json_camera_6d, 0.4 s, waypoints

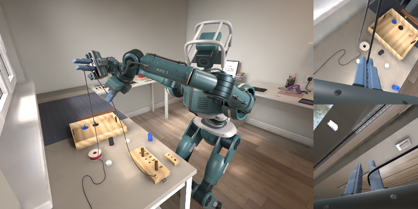R -293 -150 585, -37 18 -91, 36 93 4, 14. L -196 -25 653, -56 63 54, 38 -39 84, 1. Base. Camera 604, -3 -92 -39
{"right": {"position": [-0.293, -0.150, 0.585], "rotation": [-0.859, 0.312, 0.406, 0.358, 0.933, 0.041], "gripper": 0.014}, "left": {"position": [-0.196, -0.025, 0.653], "rotation": [-0.735, -0.677, 0.020, 0.379, -0.387, 0.841], "gripper": 0.001}, "base": [0.000, 0.000, 0.000]}

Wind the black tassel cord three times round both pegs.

{"right": {"position": [-0.301, -0.108, 0.603], "rotation": [-0.859, 0.311, 0.406, 0.357, 0.933, 0.040], "gripper": 0.014}, "left": {"position": [-0.172, 0.049, 0.714], "rotation": [-0.800, -0.598, 0.046, 0.342, -0.391, 0.855], "gripper": 0.000}, "base": [0.000, 0.000, 0.000]}
